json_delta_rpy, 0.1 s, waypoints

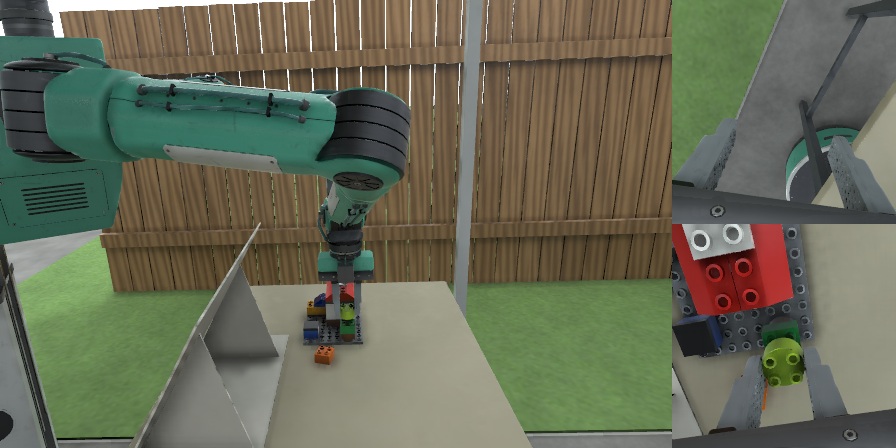R 525 -212 79, 0 0 -100, 86 -51 0, 30. L 743 223 212, -1 0 -100, -28 -96 0, 73. Base. Camera 95 -943 521, 47 84 -29, 87 -50 -4

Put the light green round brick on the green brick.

{"right": {"position": {"x": 0.4, "y": 0.9, "z": -3.4}, "rotation": {"roll": 0.0, "pitch": -0.1, "yaw": 0.0}, "grip": 0.01}, "left": {"position": {"x": -0.4, "y": 0.1, "z": 0.3}}}
